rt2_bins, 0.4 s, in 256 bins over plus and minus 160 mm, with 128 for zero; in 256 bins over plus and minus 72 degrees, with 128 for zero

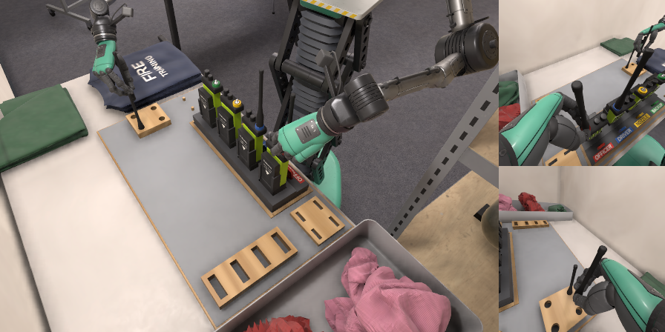R 495 -331 150, -13 40 -91, 91 40 5, 8, tips 15 34 124, 24 55 125, 6 59 125, -9 41 57, -22 41 52. L 447 194 232, -35 -34 -87, -88 45 17, 12, tips 15 -33 124, 24 -59 126, 6 -60 126, -10 -40 60, -21 -40 54. Base. Camera 888 441 786, -48 -39 -79, -63 78 0

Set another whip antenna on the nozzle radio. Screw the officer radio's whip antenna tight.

0 94 193 174 127 128 158 255 128 129 128 128 128 128 128 127 128 127 128 127 128 128 128 128 128 128 128 127 127 206 128 134 129 128 123 129 128 123 129 128 128 128 128 128 129 128 128 128
